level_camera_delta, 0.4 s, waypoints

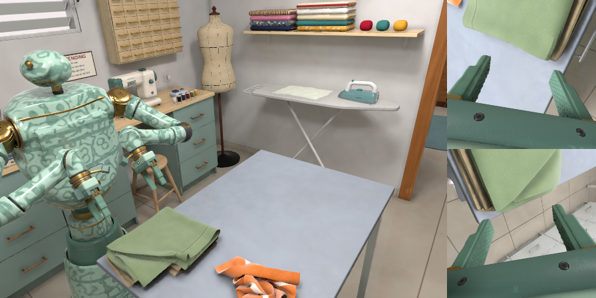R -433 614 817, 46 81 -37, 62 -59 -51, 74. L -285 617 1000, 47 81 -36, -63 59 51, 74. Base. Camera 1598, -2 43 90, 100 5 0

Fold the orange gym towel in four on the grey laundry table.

R529420477527499532516 L537420485526500534516
